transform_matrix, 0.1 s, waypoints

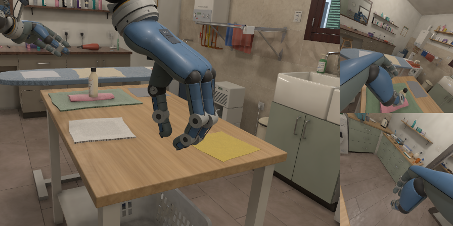R 729 -351 223, 0 0 -100, 54 -84 0, 29, tips 27 47 198, 37 102 200, 7 102 200, -22 102 194. L 684 616 267, 84 -7 -54, -14 -99 -8, 80, tips 26 -22 198, 37 -128 200, 7 -128 199, -22 -128 194. Camera 423 -839 448, 48 82 -31, 87 -48 7
right matrix: 0.841 0.542 0.002 0.729 0.542 -0.841 0.002 -0.351 0.003 0.000 -1.000 0.223; gripper: 0.029; thumb: 0.027 0.047 0.198; index: 0.037 0.102 0.200; middle: 0.007 0.102 0.200; ring: -0.022 0.102 0.194
left matrix: 0.526 -0.139 0.839 0.684 -0.142 -0.987 -0.075 0.616 0.839 -0.080 -0.539 0.267; gripper: 0.080; thumb: 0.026 -0.022 0.198; index: 0.037 -0.128 0.200; middle: 0.007 -0.128 0.199; ring: -0.022 -0.128 0.194

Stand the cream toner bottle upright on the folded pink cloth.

done
